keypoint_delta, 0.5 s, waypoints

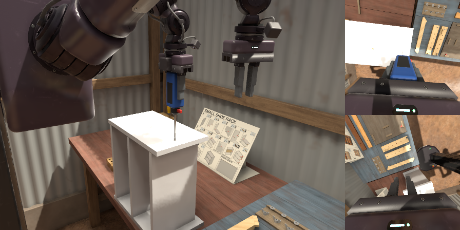R 176 139 613, 0 100 1, -95 0 -32, 20. L 10 184 771, 2 100 1, 61 0 -80, 42. Base. Camera 711, 0 31 95, 100 -1 0

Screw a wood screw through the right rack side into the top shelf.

R502501501499499499499499499 L500515500492499508506499493 B500500500
